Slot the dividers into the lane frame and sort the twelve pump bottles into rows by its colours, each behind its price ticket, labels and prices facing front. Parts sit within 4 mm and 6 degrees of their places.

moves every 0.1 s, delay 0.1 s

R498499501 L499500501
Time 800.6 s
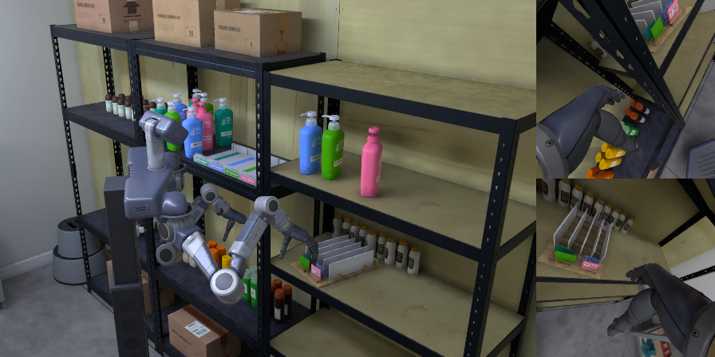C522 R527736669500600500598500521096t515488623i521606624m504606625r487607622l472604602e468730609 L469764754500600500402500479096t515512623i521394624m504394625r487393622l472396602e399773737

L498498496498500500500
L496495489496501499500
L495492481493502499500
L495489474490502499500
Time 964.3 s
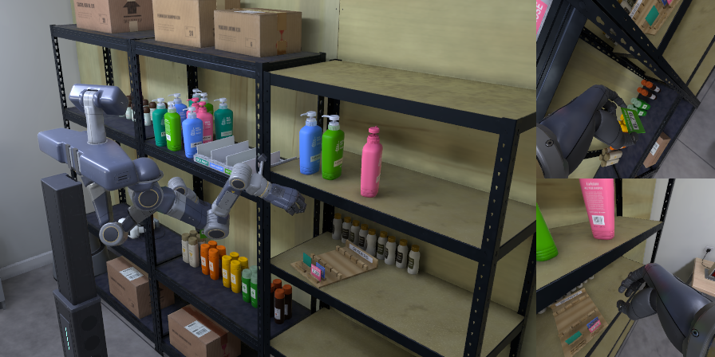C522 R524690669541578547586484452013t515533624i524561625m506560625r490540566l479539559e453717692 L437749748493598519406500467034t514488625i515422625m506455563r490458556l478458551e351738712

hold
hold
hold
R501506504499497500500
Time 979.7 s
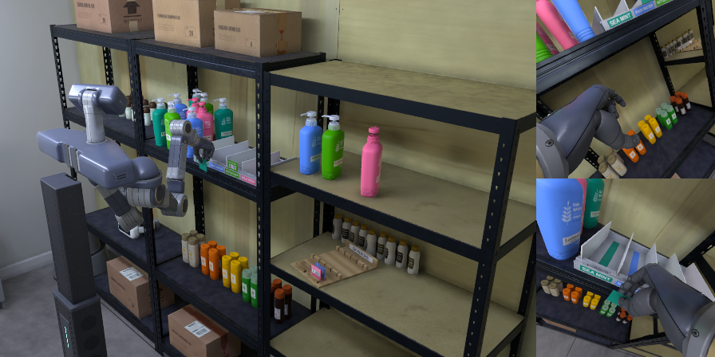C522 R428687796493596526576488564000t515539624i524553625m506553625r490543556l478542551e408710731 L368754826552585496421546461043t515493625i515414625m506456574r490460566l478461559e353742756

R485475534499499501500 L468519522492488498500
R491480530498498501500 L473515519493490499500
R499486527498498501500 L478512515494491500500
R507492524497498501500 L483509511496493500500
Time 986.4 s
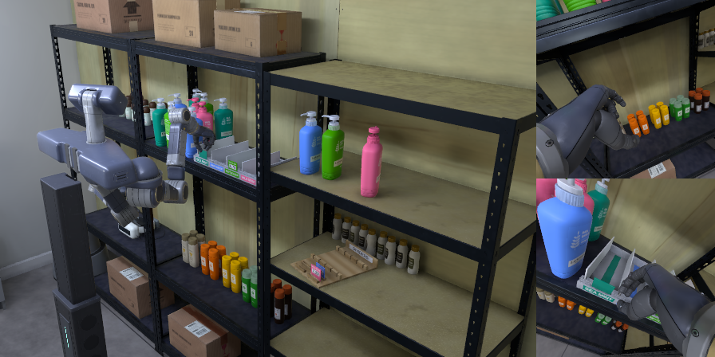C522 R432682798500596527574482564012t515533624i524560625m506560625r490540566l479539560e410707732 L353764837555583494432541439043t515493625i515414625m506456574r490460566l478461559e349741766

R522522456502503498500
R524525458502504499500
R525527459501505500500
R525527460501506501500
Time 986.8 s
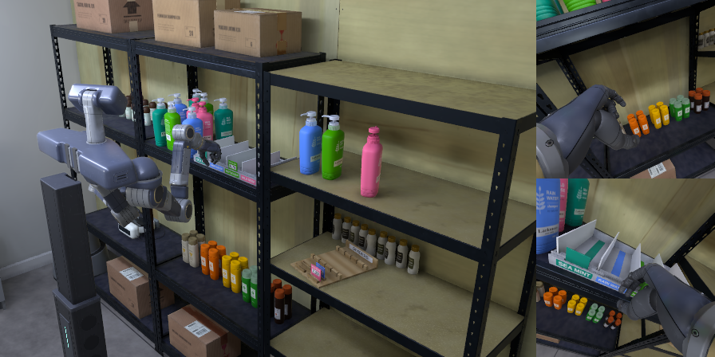C522 R443693780504595530578478559012t515533624i524560625m506560625r490540566l479539560e414722721 L353764837555583494432541439043t515493625i515414625m506456574r490460566l478461559e349741766

R524526460501508501500
R524525459500510502500
R523524458499513502500
R523523458499515503500
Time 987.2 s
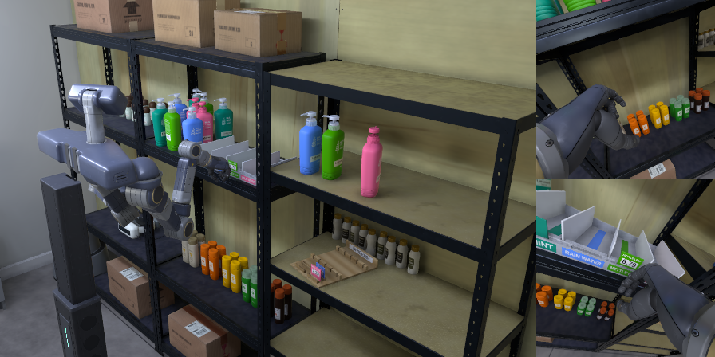C522 R453705762506595530586480546012t515533624i524560625m506560625r490540566l479539560e414733709 L353764837555583494432541439043t515493625i515414625m506456574r490460566l478461559e349741766

R526521460499515503500
R530520462499514502500
R534519464499512502500
R536518465499510502500
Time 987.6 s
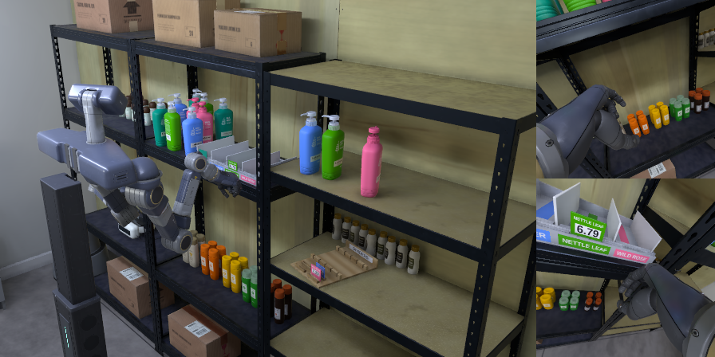C522 R466714746508596528595484527012t515533624i524560625m506560625r490540566l479539560e415739699 L353764837555583494432541439043t515493625i515414625m506456574r490460566l478461559e349741766

R537517466499508502500
R538516467499507502500
R539516468499507501500
R539516469499507501500
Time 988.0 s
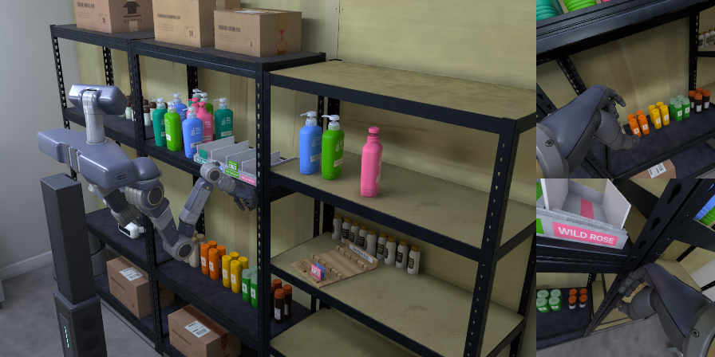C522 R484722731508596525598488516012t515533624i524560625m506560625r490540566l479539560e417741693 L353764837555583494432541439043t515493625i515414625m506456574r490460566l478461559e349741766

R539515469499506501500
R540515470499506501500
R538514472499505501500
R535513475499505501500
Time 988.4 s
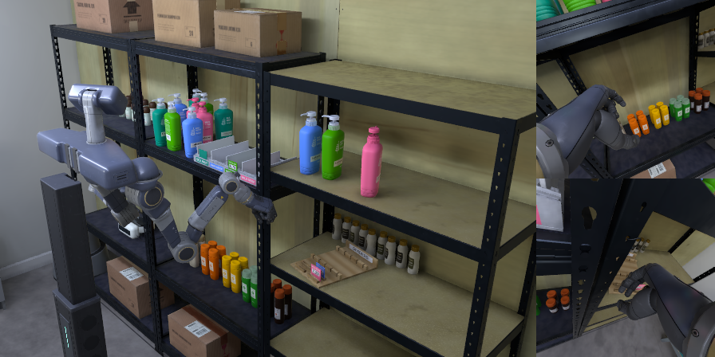C522 R501729718508597523599490508012t515533624i524560625m506560625r490540566l479539560e422740691 L353764837555583494432541439043t515493625i515414625m506456574r490460566l478461559e349741766

R530511478499504501500
R524508482499503501500
R519506485500503500500
R513505489
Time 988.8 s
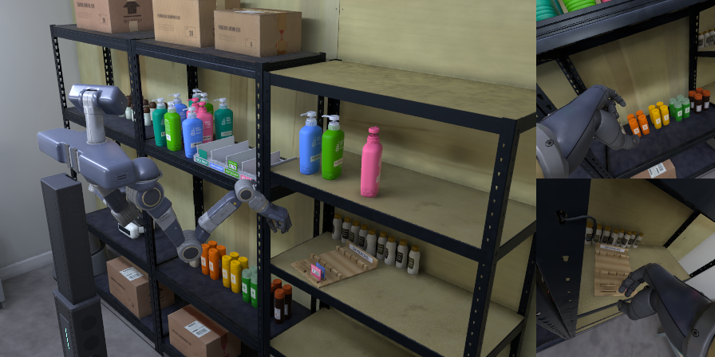C522 R513733710507597522600492503012t515533624i524560625m506560625r490540566l479539560e427738690 L353763837555583494432541439043t515493625i515414625m506456574r490460566l478461559e349741766

R506502494
hold
hold
hold
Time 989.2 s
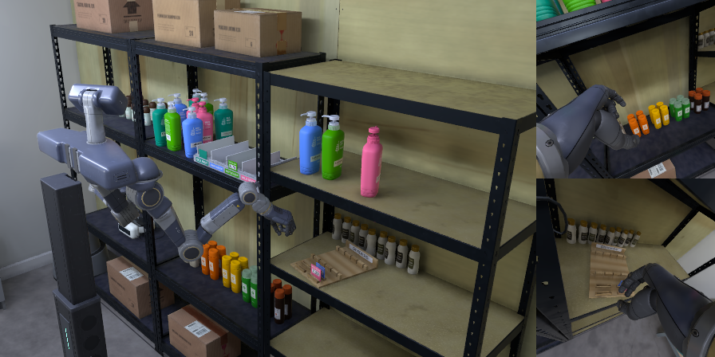C522 R515734708507597522600492502012t515533624i524560625m506560625r490540566l479539560e428738690 L353763837555583494432541439043t515493625i515414625m506456574r490460566l478461559e349741766

hold
hold
R499500500
hold
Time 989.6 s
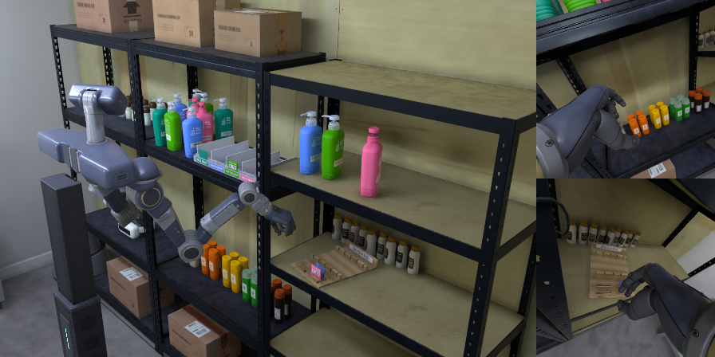C522 R515734709508597522600492502012t515533624i524560625m506560625r490540566l479539560e428738690 L353764837555583494432541439043t515493625i515414625m506456574r490460566l478461559e349741766

hold
hold
R499499499 B500499500
B499495500
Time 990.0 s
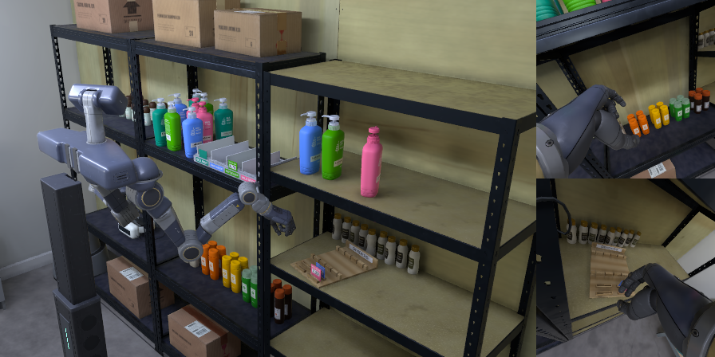C522 R515734709508597522600492502012t515533624i524560625m506560625r490540566l479539560e428738690 L353764837555583494432541439043t515493625i515414625m506456574r490460566l478461559e349741766

B499488500
B498480500
B497472500
B496465500
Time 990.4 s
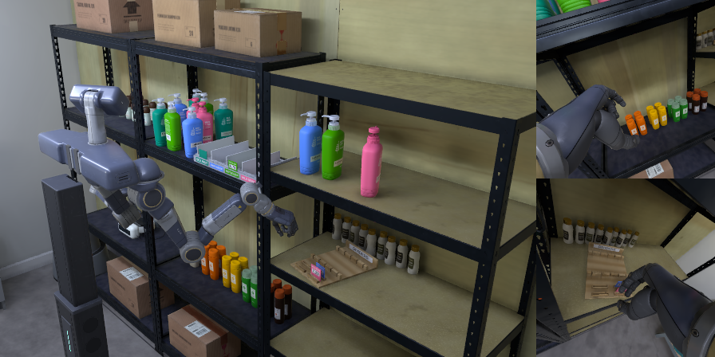C522 R519734703508597521600492502012t515533624i524560625m506560625r490540566l479539560e433738683 L358764831555583494432541439043t515493625i515414625m506456574r490460566l478461559e354742759

B495459500
B495453500
B494448500
B494445500
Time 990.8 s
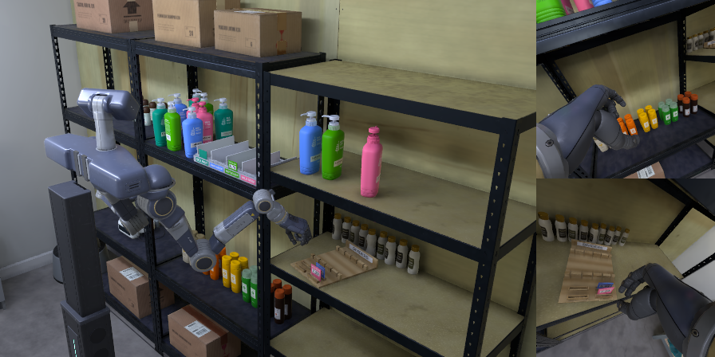C522 R532734686508597522600492502012t515533624i524560625m506560625r490540566l479539560e445738666 L370764814555583494432541439043t515493625i515414625m506456574r490460566l478461559e366741743

B493441499
B493438499
B493436500
B493435500
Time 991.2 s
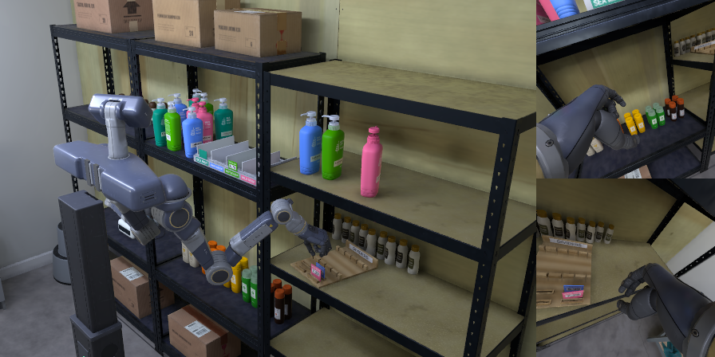C522 R548734663508597522600492502012t515533624i524560625m506560625r490540566l479539560e462738644 L387764791555583494432541439043t515493625i515414625m506456574r490460566l478461559e383741721

B493435500
B493436500
B493438500
B493441499
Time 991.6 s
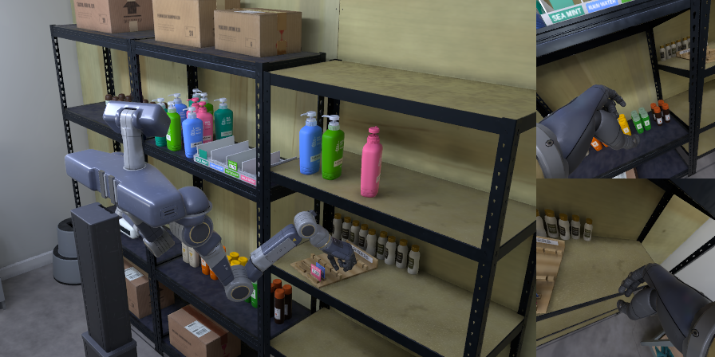C522 R566734640507597522600492502012t515533624i524560625m506560625r490540566l479539560e479738621 L405763768555583494432541439043t515493625i515414625m506456574r490460566l478461559e400741697

B494444499
B494448500
B495454500
B495460500
